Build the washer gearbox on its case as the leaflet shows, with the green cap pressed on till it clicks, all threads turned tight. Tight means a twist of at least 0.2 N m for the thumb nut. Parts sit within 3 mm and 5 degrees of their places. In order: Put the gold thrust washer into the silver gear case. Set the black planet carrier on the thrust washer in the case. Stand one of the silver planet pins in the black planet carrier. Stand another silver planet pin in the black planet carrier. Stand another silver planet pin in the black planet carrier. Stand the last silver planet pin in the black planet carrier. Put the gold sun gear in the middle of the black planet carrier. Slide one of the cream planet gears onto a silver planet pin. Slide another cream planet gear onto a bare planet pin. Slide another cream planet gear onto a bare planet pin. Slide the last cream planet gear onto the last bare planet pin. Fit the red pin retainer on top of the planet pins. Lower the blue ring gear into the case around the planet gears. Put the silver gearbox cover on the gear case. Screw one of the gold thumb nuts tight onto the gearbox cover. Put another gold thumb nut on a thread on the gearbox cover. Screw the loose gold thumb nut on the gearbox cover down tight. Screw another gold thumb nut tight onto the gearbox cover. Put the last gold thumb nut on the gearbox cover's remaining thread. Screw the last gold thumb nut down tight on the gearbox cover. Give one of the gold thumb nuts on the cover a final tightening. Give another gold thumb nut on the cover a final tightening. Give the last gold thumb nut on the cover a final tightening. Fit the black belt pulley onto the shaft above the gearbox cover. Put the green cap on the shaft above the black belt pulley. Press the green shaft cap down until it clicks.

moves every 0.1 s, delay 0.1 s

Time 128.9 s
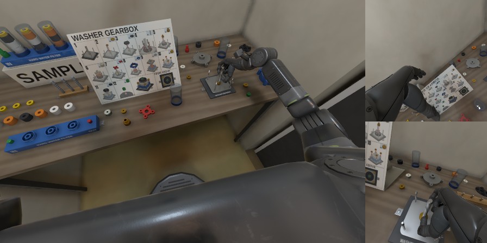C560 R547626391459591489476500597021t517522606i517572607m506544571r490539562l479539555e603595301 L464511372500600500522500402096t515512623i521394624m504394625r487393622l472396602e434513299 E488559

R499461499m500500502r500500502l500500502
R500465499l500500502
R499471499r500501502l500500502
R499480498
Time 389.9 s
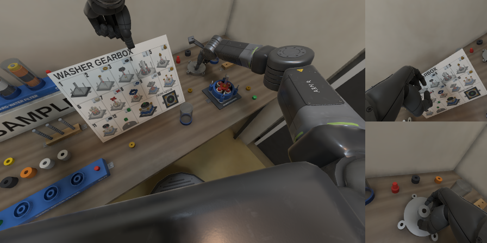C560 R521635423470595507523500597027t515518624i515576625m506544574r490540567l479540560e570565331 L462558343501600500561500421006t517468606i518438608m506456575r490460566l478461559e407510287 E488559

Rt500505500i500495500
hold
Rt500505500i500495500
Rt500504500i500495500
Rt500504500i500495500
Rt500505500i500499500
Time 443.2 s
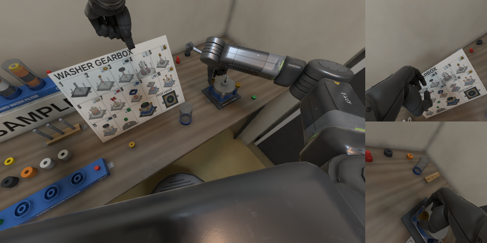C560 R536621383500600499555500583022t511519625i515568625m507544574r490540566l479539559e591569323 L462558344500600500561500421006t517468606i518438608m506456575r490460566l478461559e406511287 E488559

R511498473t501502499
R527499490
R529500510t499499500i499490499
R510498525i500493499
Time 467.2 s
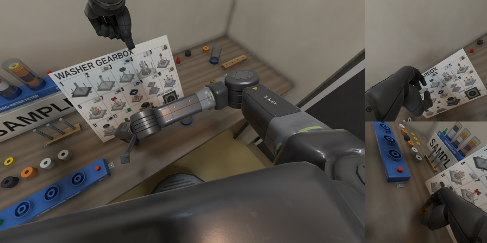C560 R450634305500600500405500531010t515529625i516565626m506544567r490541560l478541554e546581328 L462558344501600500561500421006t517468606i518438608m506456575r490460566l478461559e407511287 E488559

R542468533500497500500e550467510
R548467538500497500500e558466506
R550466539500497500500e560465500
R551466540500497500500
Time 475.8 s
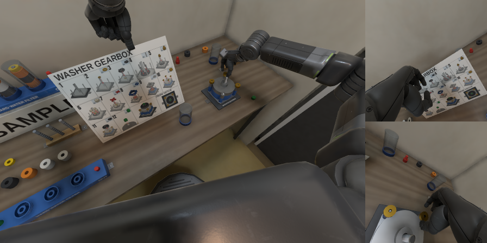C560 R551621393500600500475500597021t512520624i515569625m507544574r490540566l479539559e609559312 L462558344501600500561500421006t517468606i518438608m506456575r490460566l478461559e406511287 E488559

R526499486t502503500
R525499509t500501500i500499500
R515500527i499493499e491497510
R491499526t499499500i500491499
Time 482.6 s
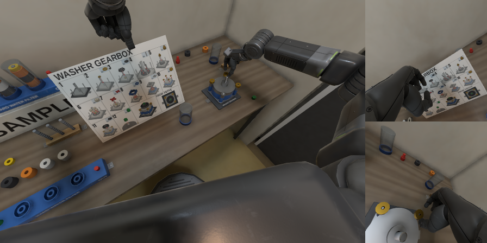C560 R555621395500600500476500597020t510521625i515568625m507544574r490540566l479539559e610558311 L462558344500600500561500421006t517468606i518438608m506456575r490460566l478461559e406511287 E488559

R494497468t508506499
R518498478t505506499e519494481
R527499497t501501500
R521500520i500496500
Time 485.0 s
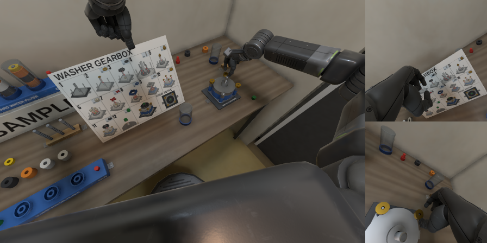C560 R555622395500600500476500597020t510521625i515568625m507544574r490540566l479539559e610557312 L462558344500600500561500421006t517468606i518438608m506456575r490460566l478461559e406511287 E488559

R494497468t507506500i500501500
R518498478t505506500
R527499497t501502500
R521500519i500496499
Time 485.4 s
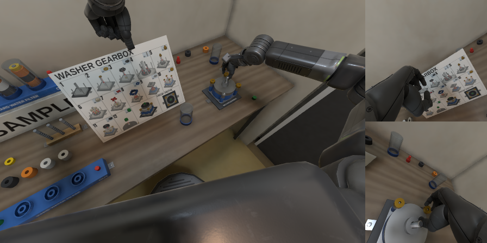C560 R553621387500600501475499597018t515525625i515573626m507544574r490540566l479539559e614557308 L462558344501600500561500421006t517468606i518438608m506456575r490460566l478461559e406511287 E488559

R504501528t500499500i500491499
R481499520t500499500e480501520
R471498501i500499500e486498514
R479497479
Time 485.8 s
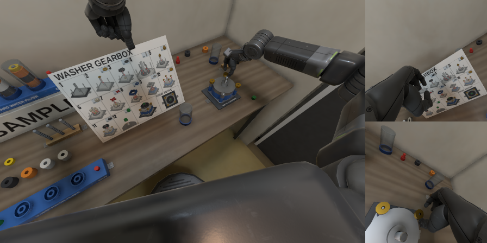C560 R556622395500600500476500597019t513522625i515568625m507544574r490540566l479539559e610558311 L462558344500600500561500421006t517468606i518438608m506456575r490460566l478461559e406511287 E488559

R491498467t508507500i500501500
R503498474
Rt501501500
hold
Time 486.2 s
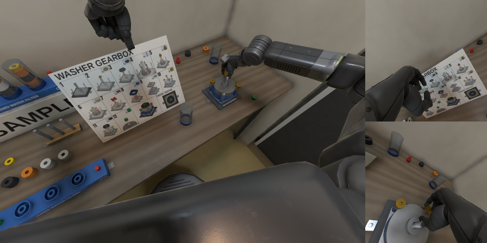C560 R552621387500600501475499597014t515528624i515571626m507544574r490540566l479539559e614557309 L462558344501600500561500421006t517468606i518438608m506456575r490460566l478461559e406511287 E488559

Rt501495500
Rt501495500i500497499
R508499499t501494500i499496499
R522499503t501494501
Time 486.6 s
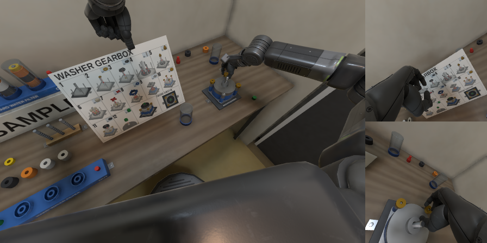C560 R552621387500600500475500597015t514528624i515571625m507544574r490540566l479539559e614557308 L462558343501600500561500421006t517468606i518438608m506456575r490460566l478461559e406511287 E488559

R524500514t501494501i499495500
R517500528t501499500
R493500525t500502500i500490499
R474499512i500499500
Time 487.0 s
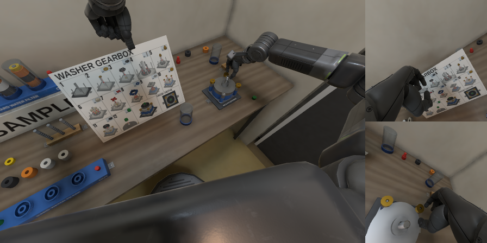C560 R558621394500600500475500597018t516522624i515568626m507544574r490540566l479539559e613557309 L462558344500600500561500421006t517468606i518438608m506456575r490460566l478461559e406511287 E488559

R474499489i500502500e495498505
R485498470t504505500
R505497471t508508500
R526498486t502503500
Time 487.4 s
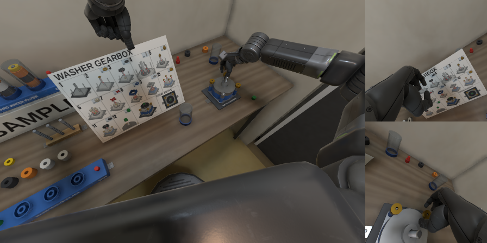C560 R551621389500600500475500597017t514523625i515568625m507544574r490540566l479539559e611557311 L462558344501600500561500421006t517468606i518438608m506456575r490460566l478461559e406511287 E488559

R526499509
R516501527t500499500
R493500526i500492499
R473498513i500498500
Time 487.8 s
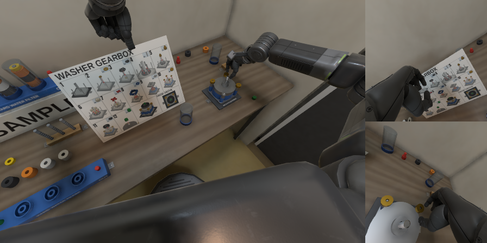C560 R558621394500600500475500597017t515525624i515570626m507544574r490540566l479539559e613557309 L462558344500600500561500421006t517468606i518438608m506456575r490460566l478461559e406511287 E488559

R473498489
R484498470t505505500i500501500e510495491
R506498471t508509500e519496481
R526499485500500500500t502503500e519496480
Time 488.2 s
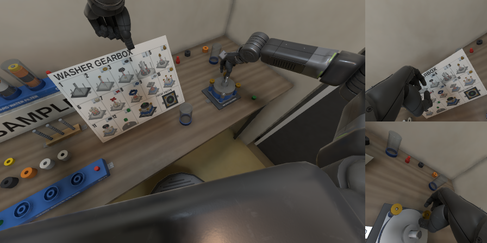C560 R551621389500600500475500597018t515523625i515569626m507544574r490540566l479539559e611557311 L462558343501600500561500421006t517468606i518438608m506456575r490460566l478461559e406511287 E488559

R525499509e506499493
R515500527t499499500i499493499e489500512
R492500526i500491499
R473498512i500498500
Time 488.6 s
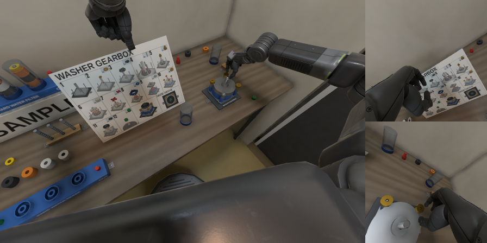C560 R558622394500600500475500597017t515525625i515570625m507544574r490540566l479539559e613556309 L462558344500600500561500421006t517468606i518438608m506456575r490460566l478461559e406511287 E488559

R477498494
R493498485t506504500i500501500
R504498485500491500500t512507500e511495490
R507499491500478500500t509507499e509494492
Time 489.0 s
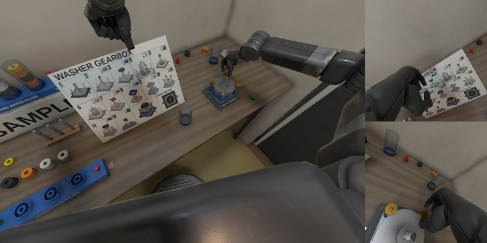C560 R553621392500600500475500597019t513522625i515569625m507544574r490540566l479539559e610557312 L462558344501600500561500421006t517468606i518438608m506456575r490460566l478461559e406511287 E488559

R503499496500467500500t502502500
R501499499500463500500t499499500
R499499499500462500500t497499500
R498498499500461500500t498499500
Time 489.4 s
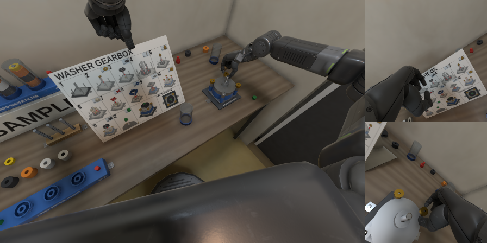C560 R555622391501600499438501578016t517525624i515569625m507544574r490540566l479539559e612556310 L462558344501600500561500421006t517468606i518438608m506456575r490460566l478461559e406511287 E488559

R498498499501460501500e486521510
R499498499501454501500e475529518
R500499498500449501500
R499499498500460501500
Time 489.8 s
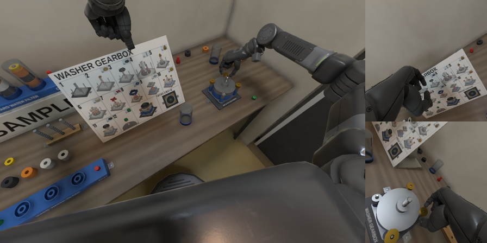C560 R555621392500600500409500542017t515525624i515569625m507544574r490540566l479539559e607563314 L462558344501600500561500421006t517468606i518438608m506456575r490460566l478461559e406511287 E488559

R498498498501479500500
hold
hold
hold
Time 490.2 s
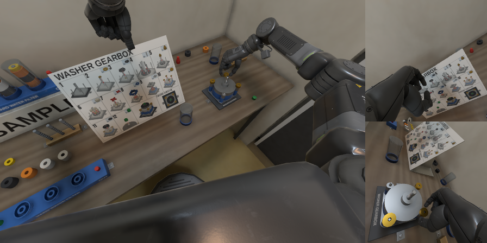C560 R555622391499600500400499507017t515525624i515569625m507544574r490540566l479539559e599566319 L462558343501600500561500421006t517468606i518438608m506456575r490460566l478461559e406511287 E488559

hold
R499499500
R500499500
R500499500
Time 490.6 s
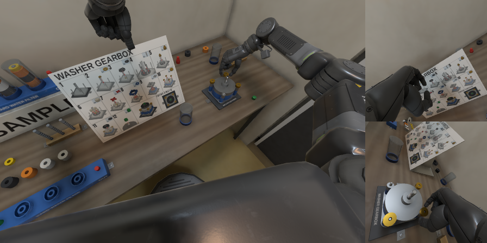C560 R555622391500600500400500507017t515525624i515569625m507544574r490540566l479539559e599566319 L462558344501600500561500421006t517468606i518438608m506456575r490460566l478461559e406511287 E488559

hold
hold
hold
Rt500505500i500495500
hold
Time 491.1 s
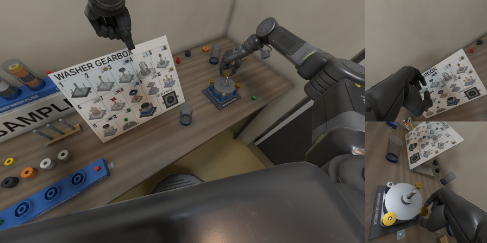C560 R555622391500600500400500507016t515525624i515569625m507544574r490540566l479539559e599566319 L462558344501600500561500421006t517468606i518438608m506456575r490460566l478461559e406511287 E488559

Rt500505500i500495500
R499499499500502500500t500504500i500499500
R499499498500512500500t500500499i500498500
R499499498500523500500t500507498i501491498m500500499l500500499
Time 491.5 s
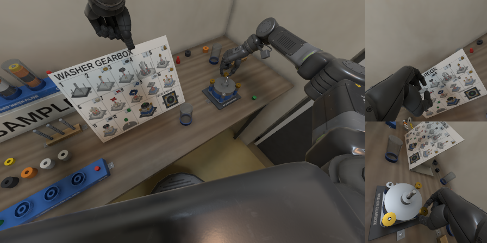C560 R555622391500600500400500509010t515529625i515565626m507544574r490540566l479539559e599566319 L462558344501600500561500421006t517468606i518438608m506456575r490460566l478461559e406511287 E488559

R500499498500530500500t501514496i502485495m500500497r500500497l500500497
R500499499500531500500t502519494i503481493e522493483
R500499499500532500500i503482494m500500497r500500497l501501497
R500498499500530500500t504517494m500500497r500500497
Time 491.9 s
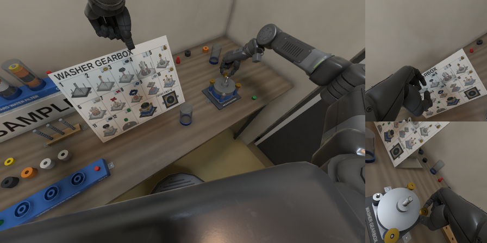C560 R555622391500600500408500540008t514530624i515563625m507544571r490540563l479539557e607565313 L462558344501600500561500421006t517468606i518438608m506456575r490460566l478461559e406511287 E488559

R500498499500521500500m500500497l501501498
Rt504517495m500500497r500500497l500500498
hold
Rm500500497r500501497l500500498
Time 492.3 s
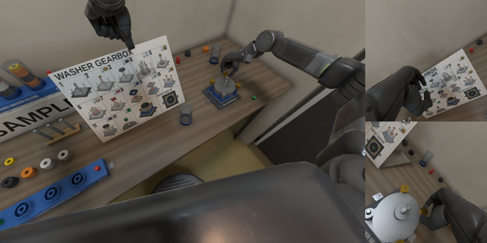C560 R555622391500600500424500565008t514531624i516563625m507544567r490540560l479540554e611563310 L462558344501600500561500421006t517468606i518438608m506456575r490460566l478461559e406511287 E488559

hold
Rm500500497l500501498
hold
R500498498t504517495m500501498r500501499l500501499
hold
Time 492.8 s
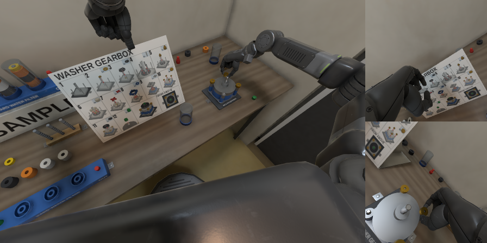C560 R555622391500600500423500564008t514531624i516563625m507544564r490541557l478541552e611563310 L462558344501600500561500421006t517468606i518438608m506456575r490460566l478461559e406511287 E488559

hold
Rr500501499
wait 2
R500498498500512500500
R500498498500524500500
R499498498500531500500
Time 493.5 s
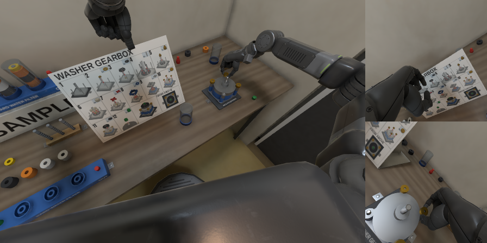C560 R555622391500600500426500567008t514531624i516564626m507545563r490542556l478542551e612562310 L462558343501600500561500421006t517468606i518438608m506456575r490460566l478461559e406511287 E488559

R499498498500532500500t505516495r499501500
R499498499500532500500
R500498499500531500500e498497503
R500498499500522499500t507517495
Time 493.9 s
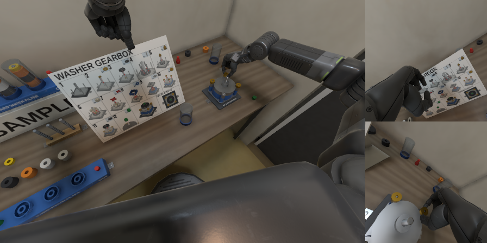C560 R555622391500600500458500591008t513531624i516564626m507545563r490543556l478542551e613561308 L462558343501600500561500421006t517468606i518438608m506456575r490460566l478461559e406511287 E488559

hold
hold
hold
Rt509517494
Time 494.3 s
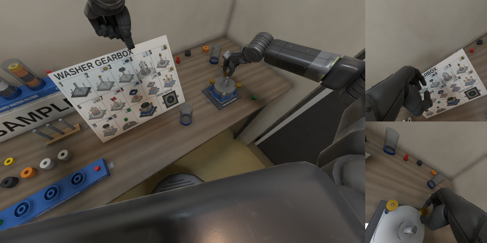C560 R555621391500600500476500597008t513531624i516564626m507545563r489543556l478542551e613560309 L462558343501600500561500421006t517468606i518438608m506456575r490460566l478461559e406511287 E488559

Lt501504504i499496506
Lt500515514i497483515
Lt500529517i497467516
Lt500534511i499467508
